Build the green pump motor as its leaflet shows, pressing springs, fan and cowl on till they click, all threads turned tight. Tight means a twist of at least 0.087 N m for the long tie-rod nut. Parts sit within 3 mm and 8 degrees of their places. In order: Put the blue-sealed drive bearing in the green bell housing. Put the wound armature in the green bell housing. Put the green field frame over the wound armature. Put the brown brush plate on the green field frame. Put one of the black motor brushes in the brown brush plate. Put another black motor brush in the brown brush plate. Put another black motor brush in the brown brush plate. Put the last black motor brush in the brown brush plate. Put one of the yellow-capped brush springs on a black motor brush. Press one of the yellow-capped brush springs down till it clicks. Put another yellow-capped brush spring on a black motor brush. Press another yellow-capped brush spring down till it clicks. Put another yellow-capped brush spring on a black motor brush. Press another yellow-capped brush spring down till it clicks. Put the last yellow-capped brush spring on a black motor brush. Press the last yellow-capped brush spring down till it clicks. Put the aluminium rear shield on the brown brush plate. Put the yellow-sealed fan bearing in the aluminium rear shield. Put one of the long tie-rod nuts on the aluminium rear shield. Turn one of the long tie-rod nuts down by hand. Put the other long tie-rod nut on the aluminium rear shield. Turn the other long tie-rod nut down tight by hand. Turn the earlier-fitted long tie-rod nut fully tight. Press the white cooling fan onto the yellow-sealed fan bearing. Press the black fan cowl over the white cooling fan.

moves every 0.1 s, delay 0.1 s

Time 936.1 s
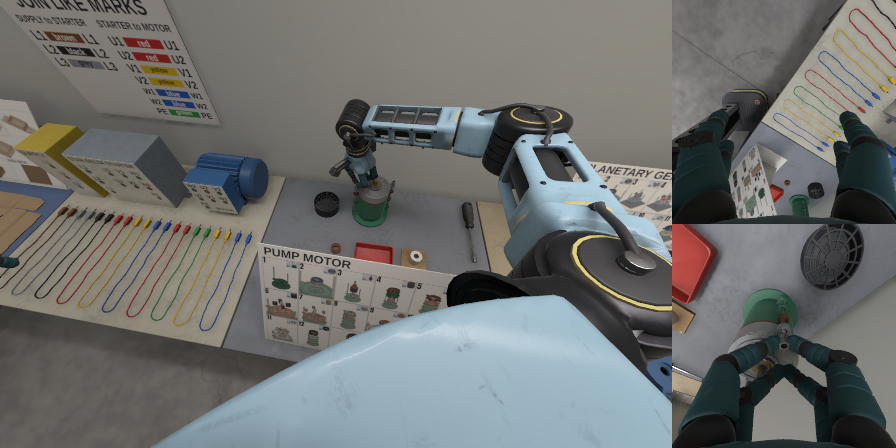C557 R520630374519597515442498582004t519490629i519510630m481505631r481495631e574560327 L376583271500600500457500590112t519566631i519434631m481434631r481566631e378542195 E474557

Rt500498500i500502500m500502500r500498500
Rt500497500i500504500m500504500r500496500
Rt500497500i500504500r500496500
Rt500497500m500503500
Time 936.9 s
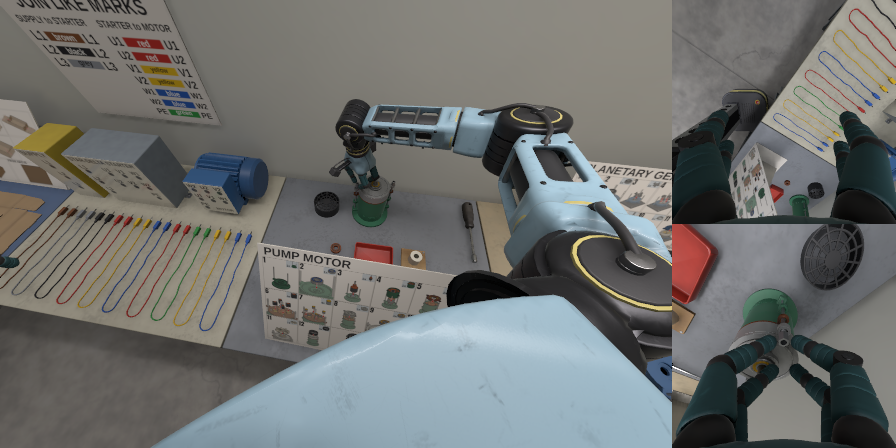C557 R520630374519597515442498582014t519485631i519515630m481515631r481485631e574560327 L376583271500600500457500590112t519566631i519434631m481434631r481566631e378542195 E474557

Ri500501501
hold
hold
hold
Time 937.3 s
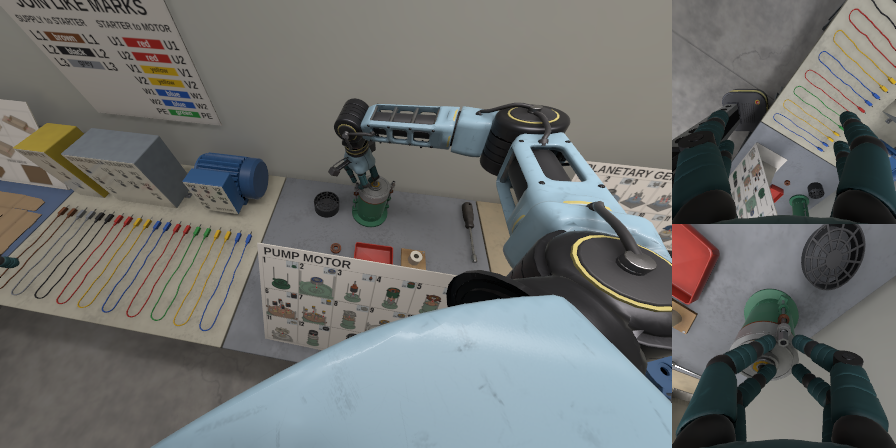C557 R520630374520597514443499582016t519484631i519516631m481516631r481483631e573560327 L376583271500600500457500590112t519566631i519434631m481434631r481566631e378542195 E474557

Rt500504500i500494500m500495500r500506500
hold
Rt500504500i500494500m500495500r500506500
Rt500504500i500494500m500494500r500506500
Rt500499500i500499500m500495500r500506500
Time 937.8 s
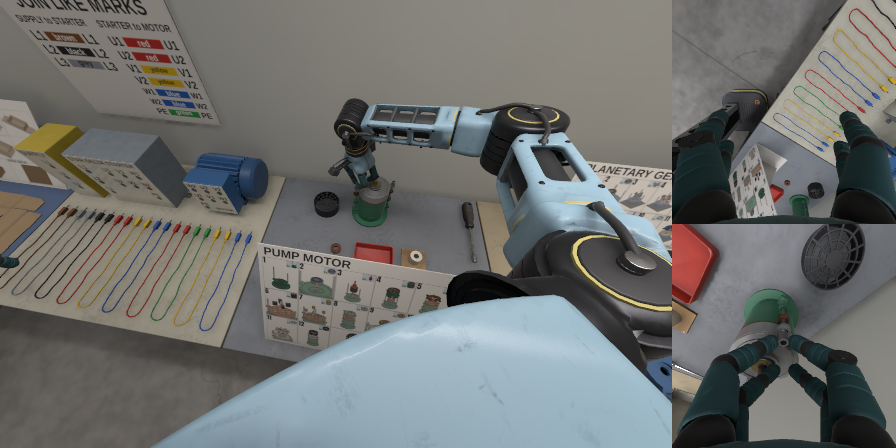C557 R520630374520597514443499582008t519487631i519512632m481512631r481489631e573560327 L376583271500600500457500590112t519566631i519434631m481434631r481566631e378542195 E474557

Rt500499500m500494500r500506500
Rt500504499i500493497m500496498r500504498
Rt500511496i500483492m500488493r500512493
R501500499t500516493i500475487m500479488r500521487
Rt500517492i500473485m500477486r500523486
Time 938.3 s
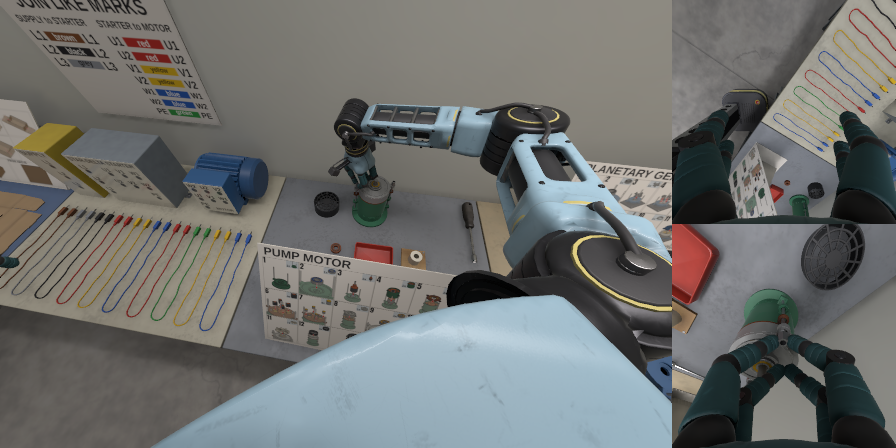C557 R520630374520597514443499582005t519489631i519510631m481506630r481495630e573560327 L376583271500600500457500590112t519566631i519434631m481434631r481566631e378542195 E474557

R501500499500503500500
R502500497499521500500
R503500494499543500500
R503500492500558500500
R502500491500564499500
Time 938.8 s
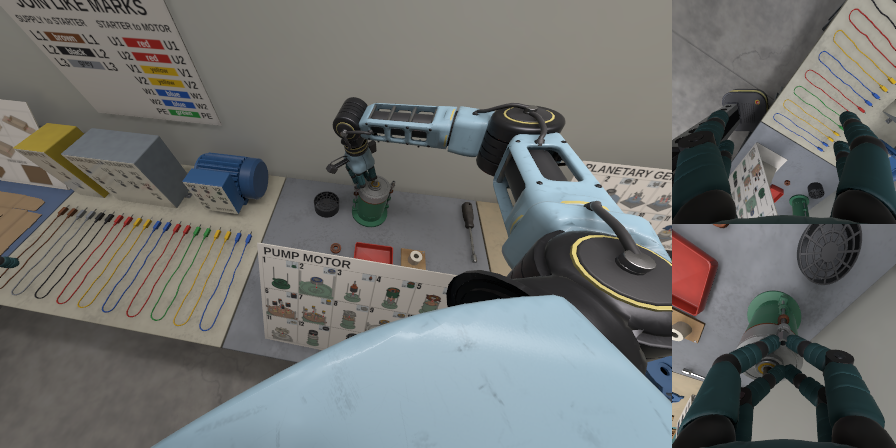C557 R520630374522597509461500592004t519489631i519509631m481506630r481495630e571561328 L376583271500600500457500590112t519566631i519434631m481434631r481566631e378542195 E474557

R500500491500566499500
R498500491500566500500
R497500491500566500500
R495500492501566500500
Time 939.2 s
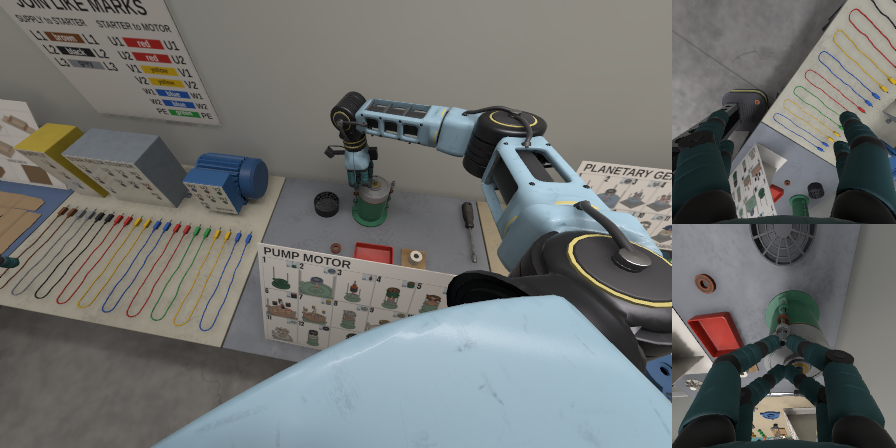C557 R520630370523597491537500593004t518489631i519509631m481506630r481495630e567563328 L376583271500600500457500590112t519566631i519434631m481434631r481566631e378542195 E474557

R494500494500566500500
R493500495500566500500e505502498
R492500497500566500500
R492500498500566500500
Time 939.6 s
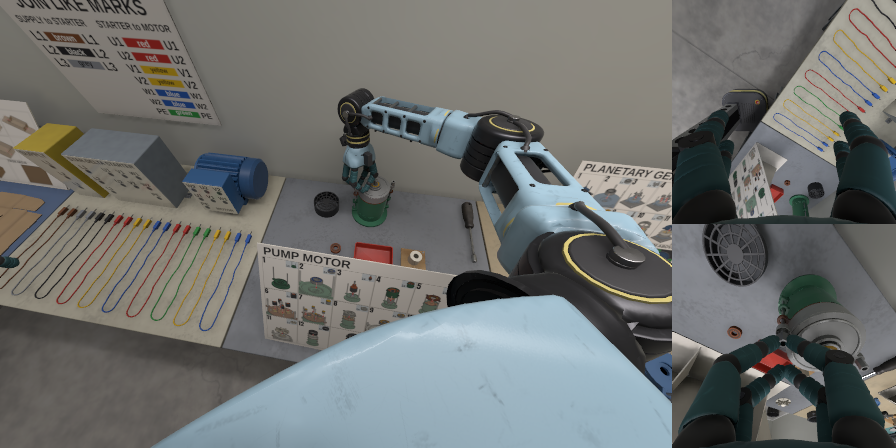C557 R518630368510597478592500540004t518489631i519509631m481506630r481495630e568565328 L375583271500600500457500590112t519566631i519434631m481434631r481566631e378542195 E474557

R492500500500566500500
R492500502500566500500
R493500504500566500500
R494500505500566500500
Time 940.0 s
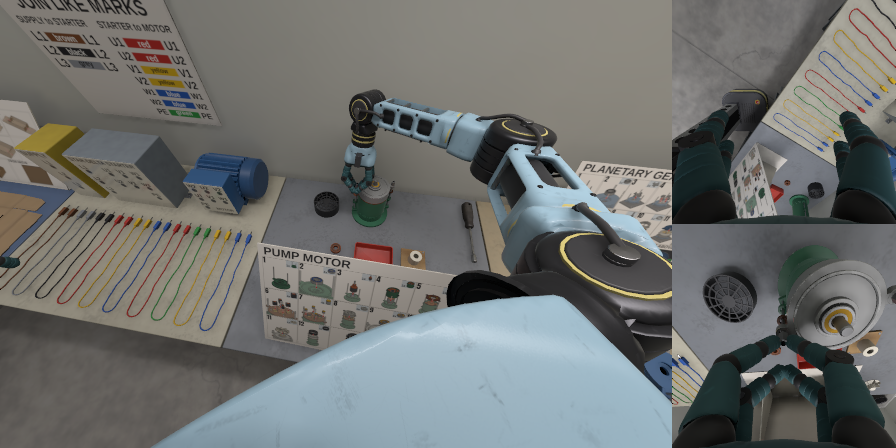C557 R515630368492597477593500464004t518490631i519509631m481506630r481495630e573566326 L375584271500600500457500590112t519566631i519434631m481434631r481566631e378542196 E474557

R495500507501566500500
R496500507501566500500
R498500508501566500500
R500500509501566501500
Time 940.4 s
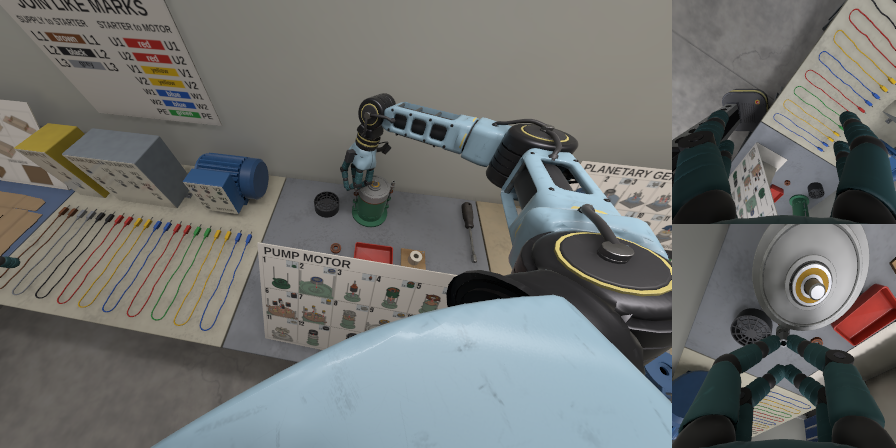C557 R512631370479597490540500408004t518490631i519510631m481506630r481495630e579566324 L375584271500600500457500590112t519566631i519434631m481434631r481566631e378542196 E474557

R502500509500566501500
R503499508500567501500e508495497
R505500508500566500500
R506500507501566500500
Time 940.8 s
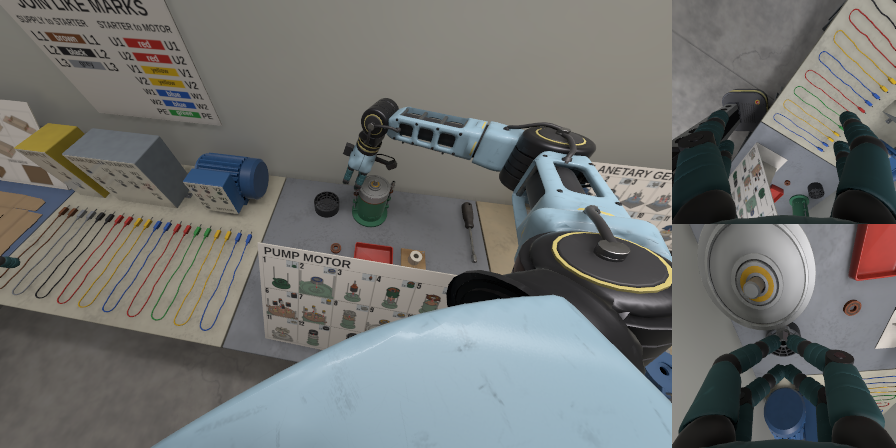C557 R512630374478597508464500407004t519490631i519510631m481506630r481495630e584566322 L375584271500600500457500590112t519566631i519434631m481434631r481566631e378542196 E474557

R508500505501566500500
R509500504501566500500
R509500502500567500500
R509499501500563500500
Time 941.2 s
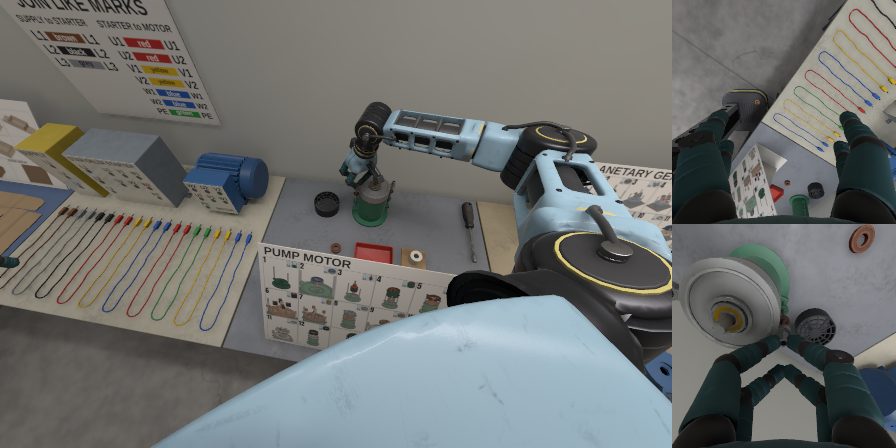C557 R515630376491597522409500459004t519490631i519510631m481506630r481495630e583565322 L376584271500600500457500590112t519566631i519434631m481434631r481566631e378542196 E474557

R507499500501545500500
R504499499501524500500
hold
hold
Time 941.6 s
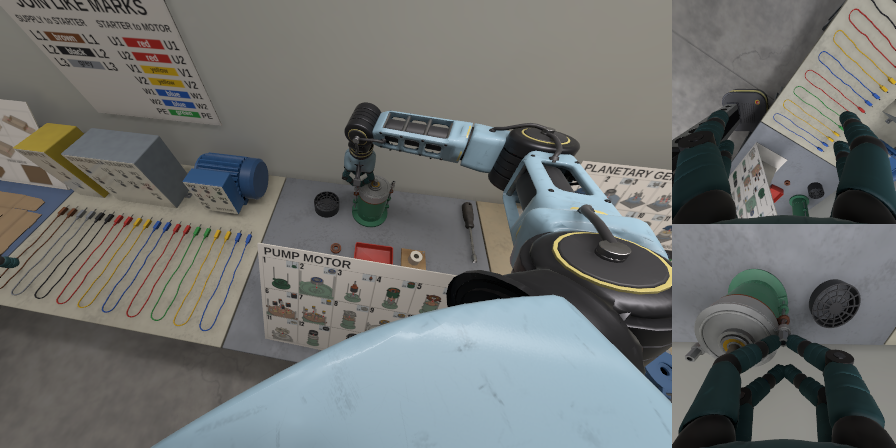C557 R517630376504597524401500516004t519489631i519509631m481506630r481495630e580567323 L376584271500600500457500590112t519566631i519434631m481434631r481566631e378542195 E474557

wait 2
Rt500508496i500486493m500489494r500511494
Rt500501500i500501500m500501500r500501500
Rt500498500i500502500m500502500r500498500
R501500499t500496500i500504500m500504500r500496500
Rt500494500i500506500m500507500r500491500
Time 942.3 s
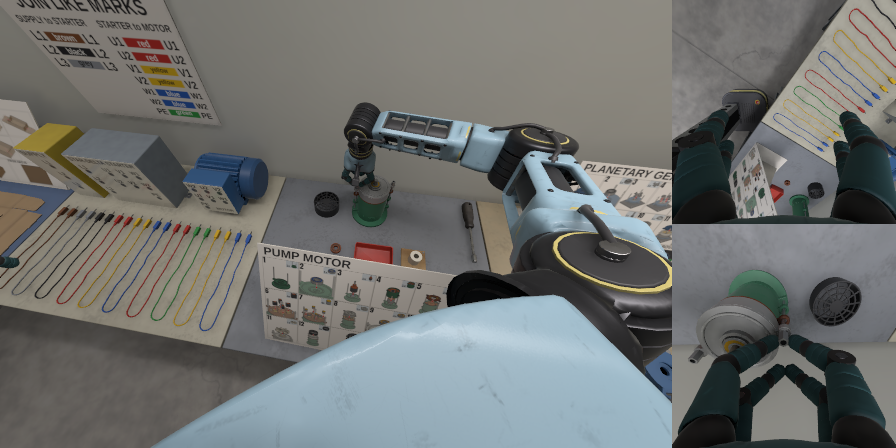C557 R517630376505597524402500518009t519487631i519512632m481508630r481494631e579567323 L376583271500600500457500590112t519566631i519434631m481434631r481566631e378542195 E474557

Ri500506499m500507500r500491500
Rt500499500i500503499
Rm500503501
R500498499500488500500t500501500r500498501
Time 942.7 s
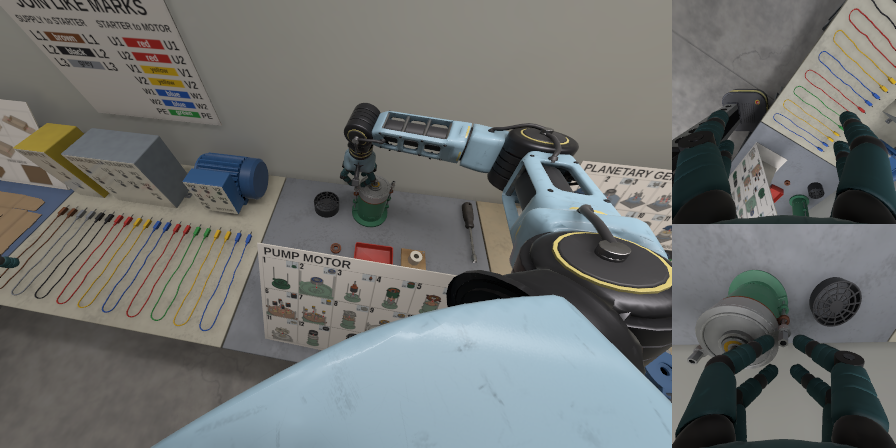C557 R517630376505597524402500518018t519483631i519517631m481515630r481485630e579567323 L376584271500600500457500590112t519566631i519434631m481434631r481566631e378542195 E474557

R497496499500466500500
R495495498500447500500m500501500
R493495497500436500500e512492496
R494496496500433500500e508492498
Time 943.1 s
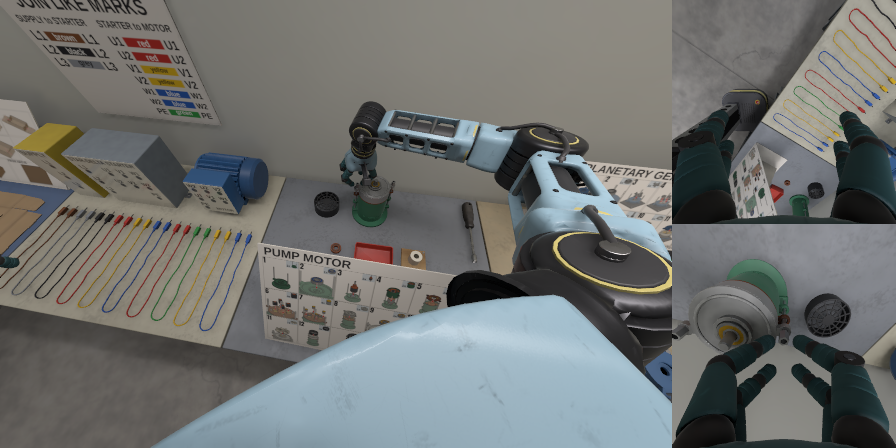C557 R515629376495597524403501478017t519484631i519517631m481516631r481483631e582566322 L376584271500600500457500590112t519566631i519434631m481434631r481566631e378542195 E474557

R494498495499432500500
R495499494499432501500
R496500492500432501500
R498499491500432501500
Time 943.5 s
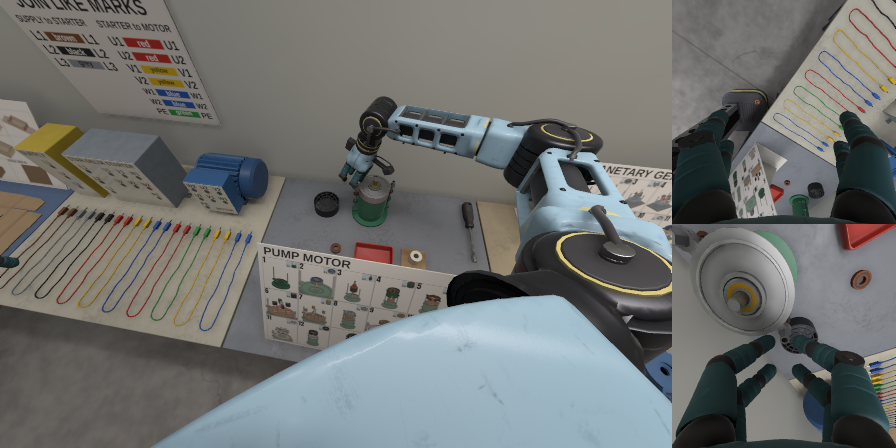C557 R513629374480597512448500414017t519484631i519517631m481517631r481483631e584564321 L375583271500600500457500590112t519566631i519434631m481434631r481566631e378542195 E474557

R499499491500432500500
R501499491500432500500
R503499491500432500500
R504499491500432501500
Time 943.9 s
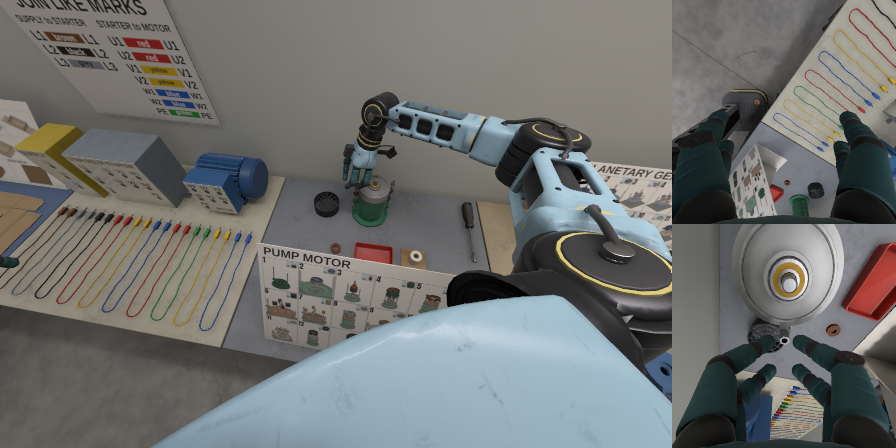C557 R512629371477597493526499403017t519484631i519517631m481517631r481483631e581565323 L375583271500600500457500590112t519566631i519434631m481434631r481566631e378542195 E474557

R506500492500432501500
R507500493500432500500
R508500495500432500500
R508499497500432500500
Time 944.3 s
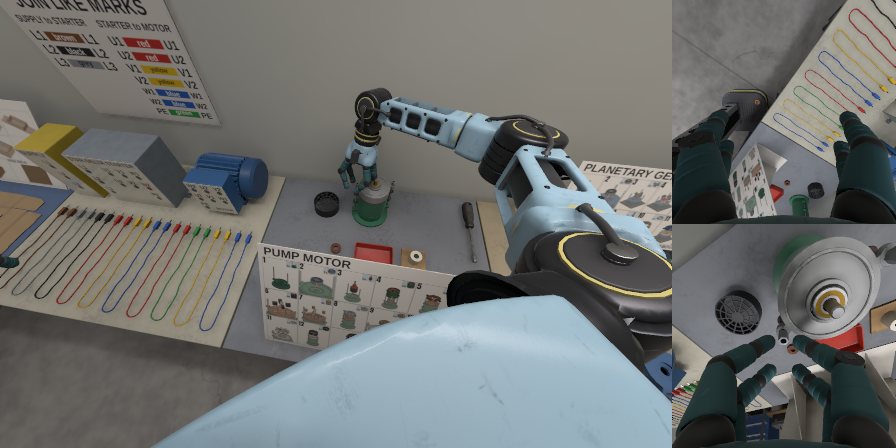C557 R514629368489597479587500452017t519484631i519517631m481517631r481483631e575565325 L376583271500600500457500590112t519566631i519434631m481434631r481566631e378542195 E474557

R509499498500432500500
R509499500500432500500
R509499501500432500500
R508499503500432500500
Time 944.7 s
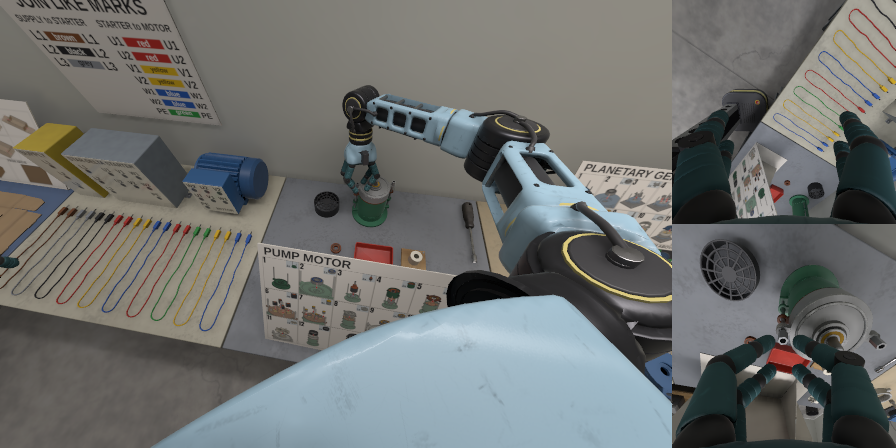C557 R518629368507597477596500530017t519484631i519517631m481517631r481483631e569565327 L376583271500600500457500590112t519566631i519434631m481434631r481566631e378542195 E474557

R507499504500432500500e493492504
R506500506500432500500
R505501507500432500500
R504503507500432500500
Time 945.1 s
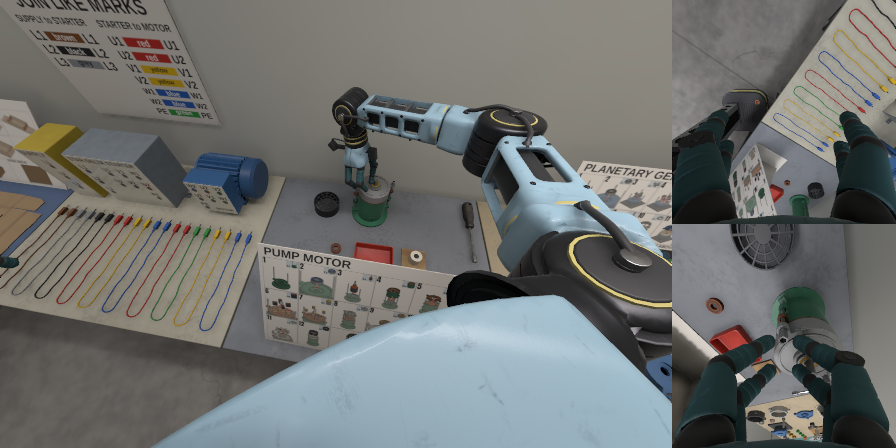C557 R520629370522597489545500589017t519484631i519517631m481517631r481483631e567562328 L376583271500600500457500590112t519566631i519434631m481434631r481566631e378542195 E474557

R501504507500432500500
R501504506500444499500
R500503503500466499500
R501501501500485500500
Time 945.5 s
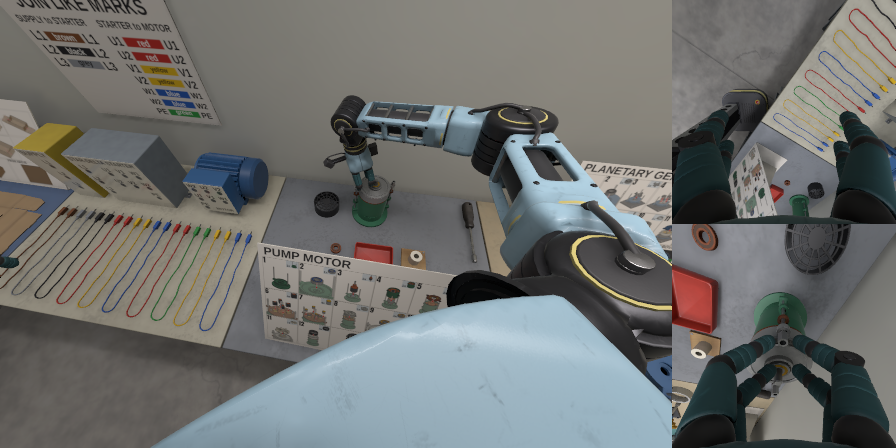C557 R520630373524597507473500596017t519484631i519517631m481517631r481483631e570561328 L376583271500600500457500590112t519566631i519434631m481434631r481566631e378542195 E474557

hold
hold
hold
Rt500505500i500496500m500495500r500506500
hold
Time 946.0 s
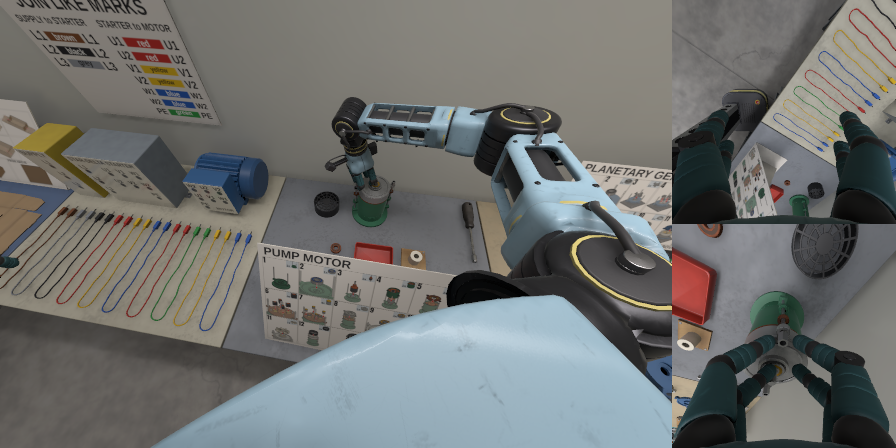C557 R521630373523597509466500594017t519484631i519517631m481517631r481484631e571561328 L376583271500600500457500590112t519566631i519434631m481434631r481566631e378542195 E474557

Rt500505500i500496500m500495500r500506499
Ri500496500m500495500r500506499
Rt500499500i500496500m500495500r500506500
Rt500499500i500496500m500495500
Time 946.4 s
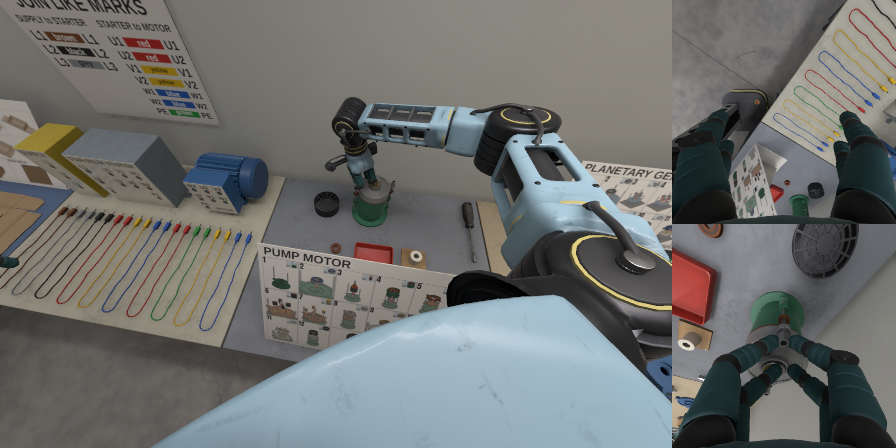C557 R521630373523597509466500594008t519488631i519512631m481510631r481491631e571561328 L376583271500600500457500590112t519566631i519434631m481434631r481566631e378542195 E474557

Ri500501500m500495500r500504500
Rt500505498i500495498m500495498r500504498
Rt500512495i500486493m500486492r500514492
Rt500517492i500477487m500478486r500522486
R501499499500504500500t500517492i500476487m500477486r500523486
R501499496499521500500
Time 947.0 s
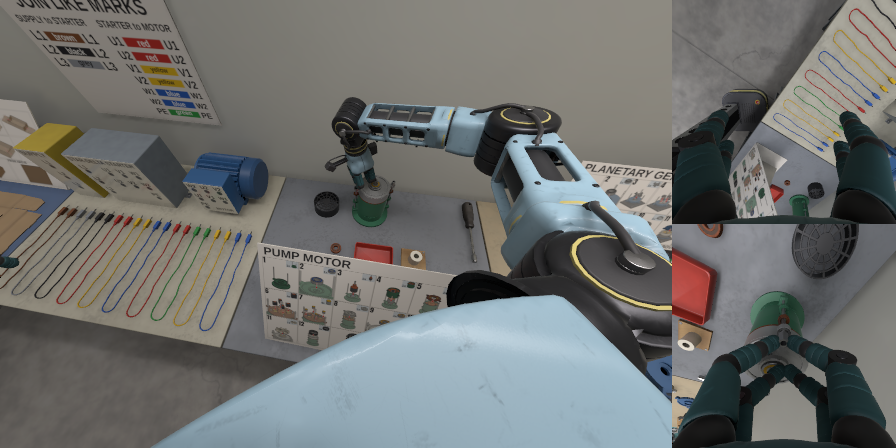C557 R521630373523597509466500594005t519489630i519510630m481506630r481495630e571561328 L376583271500600500457500590112t519566631i519434631m481434631r481566631e378542195 E474557

R501499494499541500500
R501499492500556500500t500515493m500478487
R499499491500561500500
R498499491501563500500
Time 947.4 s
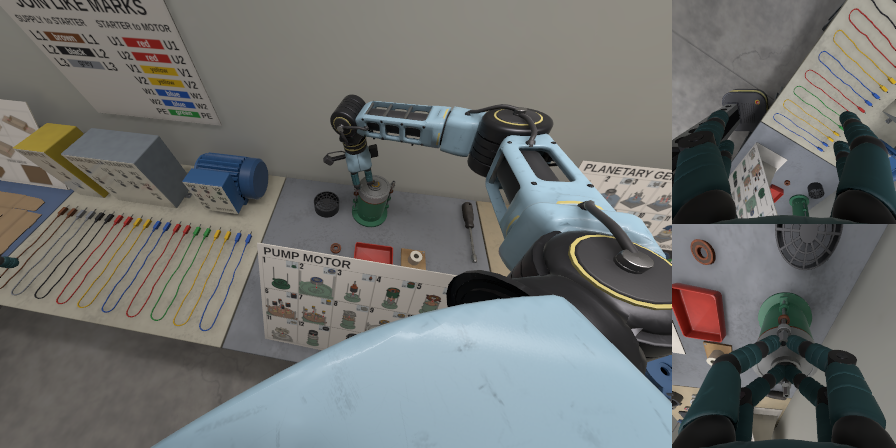C557 R521631372524597499503501600004t519490630i519510630m481506630r481495630e568562328 L376583271500600500457500590112t519566631i519434631m481434631r481566631e378542195 E474557

R497499492500563500500
R495499493500563500500
R494499494500563500500
R494499495500563500500
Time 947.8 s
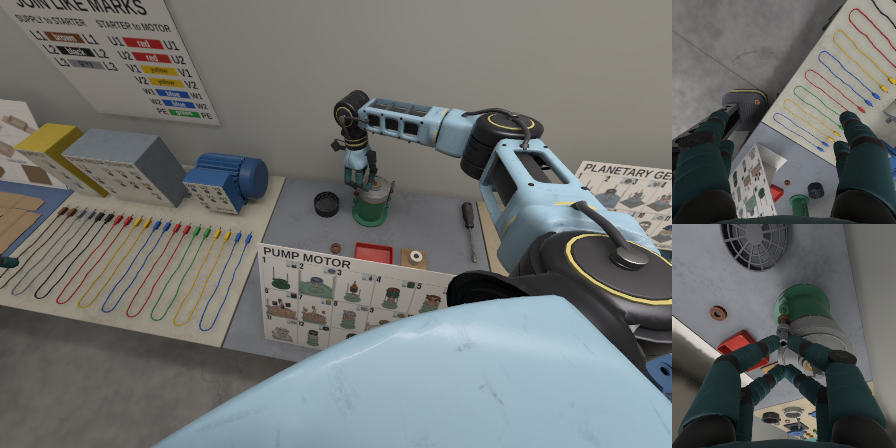C557 R519631369517597482570501571004t519490630i519510630m481506630r481495630e567564328 L376583271500600500457500590112t519566631i519434631m481434631r481566631e378542195 E474557

R493499497500563500500
R493499499500563500500
R493499500500563499500
R493499502501563499500e516499495
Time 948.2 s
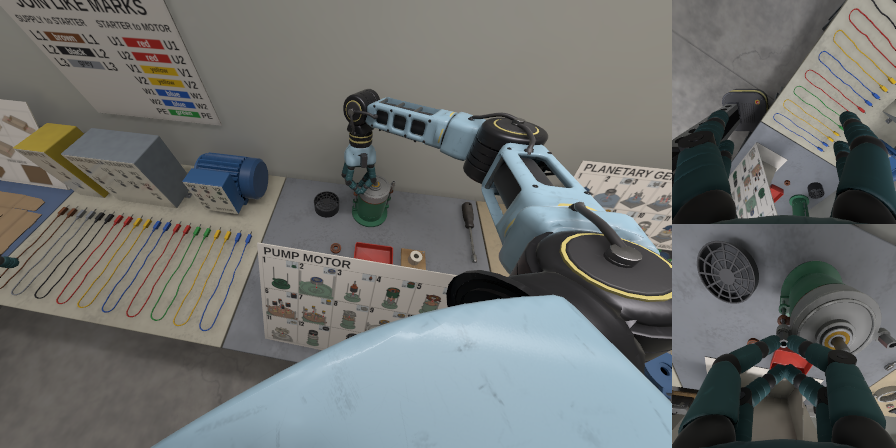C557 R517631367501597475600500505004t518490630i519510630m481506630r481495630e570566327 L376583271500600500457500590112t519566631i519434631m481434631r481566631e378542195 E474557

R493499503501563500500e518499494
R494499504501563500500e519499493
R496499505500563500500e518499493
R497499507500563500500e517498493
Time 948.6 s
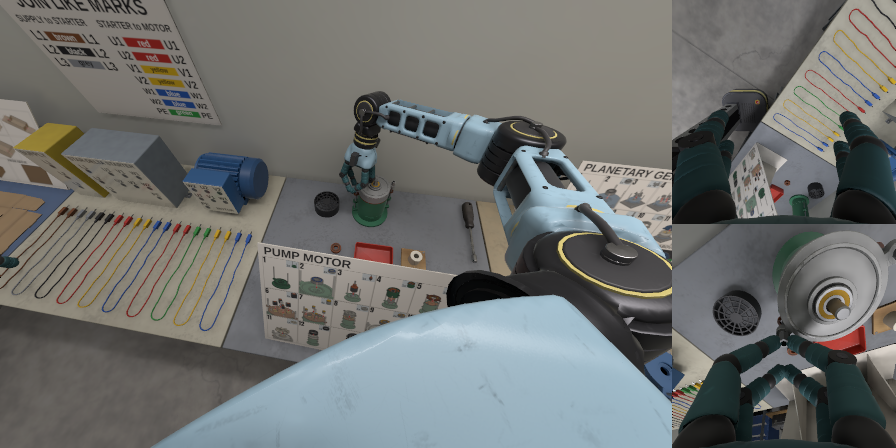C557 R513631368485597482576500435004t518490630i519510630m481506630r481495630e576566325 L376583271500600500457500590112t519566631i519434631m481434631r481566631e378542195 E474557

R498499507500563500500
R500499507500563500500
R501499507500563500500
R503499507501563500500
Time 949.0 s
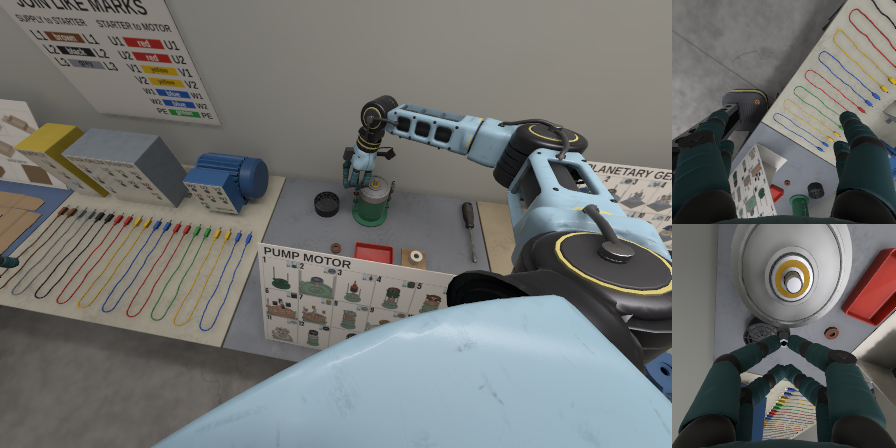C557 R512631371477597497512499401004t518490630i519510630m481506630r481495630e582565322 L376583271500600500457500590112t519566631i519434631m481434631r481566631e378542195 E474557

R504499507501563500500
R506499506500563500500
R507499505500563500500i500475486
R508499504500563500500
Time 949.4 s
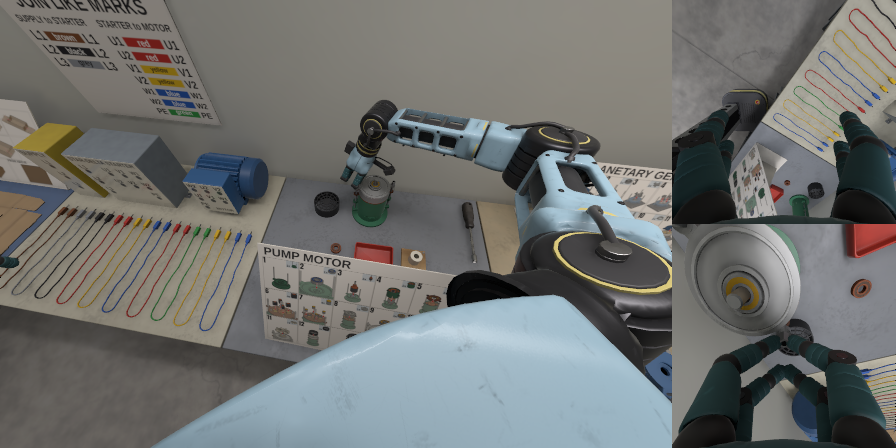C557 R513631374481597514441500419004t518490630i519510630m481506630r481495630e584565321 L376583271500600500457500590112t519566631i519434631m481434631r481566631e378542195 E474557

R508499503500563500500
R509499501500563500500e488502506
R509499500500560500500e487502506
R506499499501543500500e488500506
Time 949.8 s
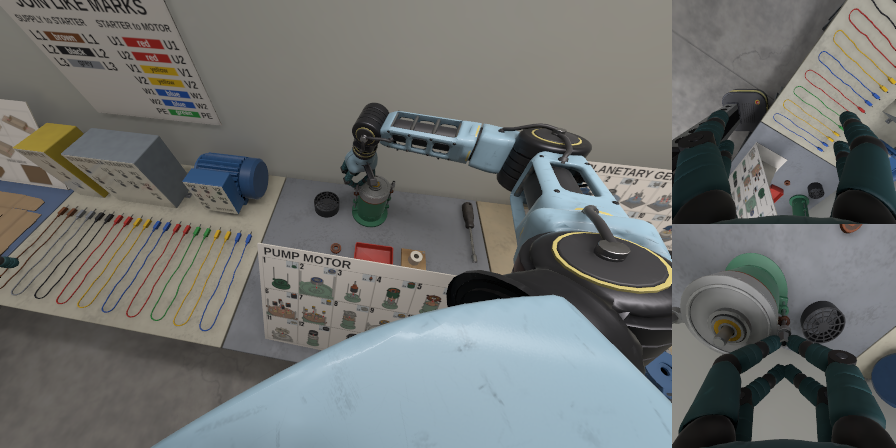C557 R516631376495597523402500480004t518490630i519510630m481506630r481495630e582566322 L376583271500600500457500590112t519566631i519434631m481434631r481566631e378542195 E474557

Re493501503
hold
hold
hold
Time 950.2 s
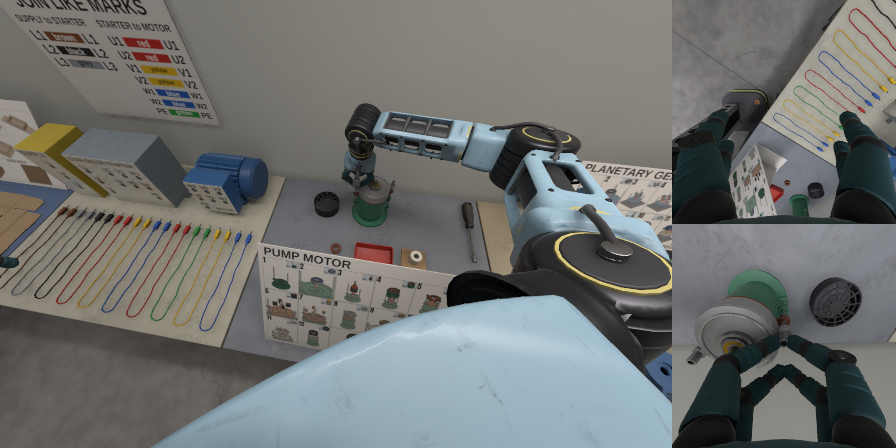C557 R517631376504597524402500518004t519490630i519510630m481506630r481495630e580566323 L376583271500600500457500590112t519566631i519434631m481434631r481566631e378542195 E474557

hold
Rt500508497i500487494m500488494r500512494
Rt500501500i500501500m500501500r500501500
Rt500498500i500502500m500502500r500498500
Rt500496500i500504500m500504500r500496500
Rt500494500i500505500m500507500r500491500
R501500499t500495500m500507500r500491500
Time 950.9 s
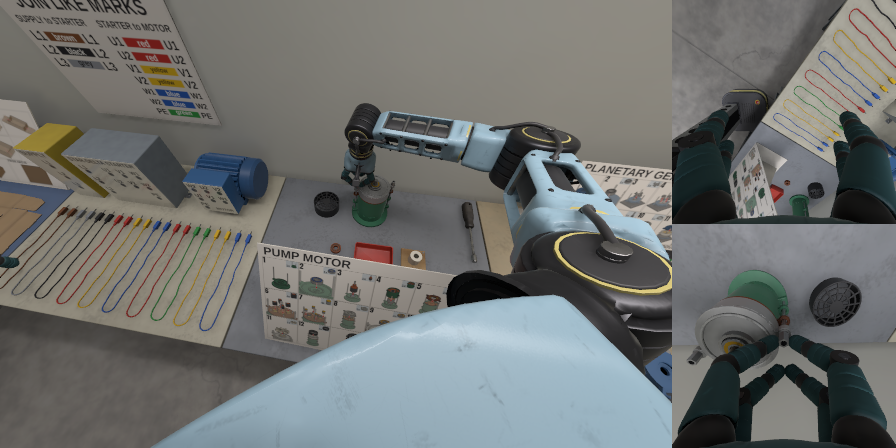C557 R517631376504597524402500518010t519487631i519513631m481509631r481493631e580566323 L376583271500600500457500590112t519566631i519434631m481434631r481566631e378542195 E474557

Rt500498500i500502500
Rm500503500
R500499499500488500500
R497497499500467500500
